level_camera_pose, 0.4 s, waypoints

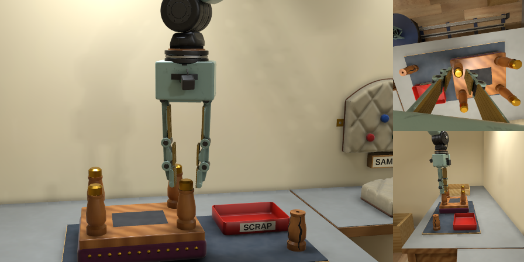R -20 281 1035, 0 100 -1, -100 0 9, 43. Base. Camera 1268, 0 18 98, 100 -1 0
R495570509500600499400500509043 B500500500

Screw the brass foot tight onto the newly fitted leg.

R495570509500600499417500444043
